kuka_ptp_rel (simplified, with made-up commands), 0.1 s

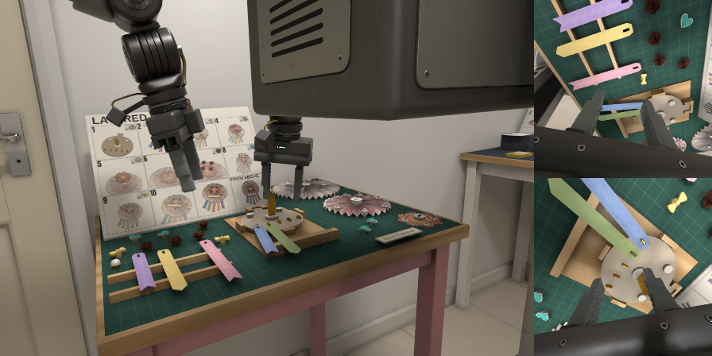R joints 96 -2 -116 107 -64 -8 -123, 436 -7 86, 12 3 -99, 64 76 10, 53. L joints 102 37 -112 130 -60 -3 62, 409 181 152, 0 -21 -98, 88 -47 10, 50. Torso joints 763. Base. Camera -167 301 279, 89 -41 -22, -43 -90 -5

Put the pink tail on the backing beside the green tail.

R: PTP_REL {A1 0.51, A2 2.22, A3 1.68, A4 1.69, A5 -1.19, A6 0.63, A7 10.26}
R: GRIP(93.1)
L: PTP_REL {A1 -1.82, A2 -2.59, A3 -0.97, A4 1.30, A5 -0.88, A6 -3.14, A7 -5.57}
L: GRIP(30.3)
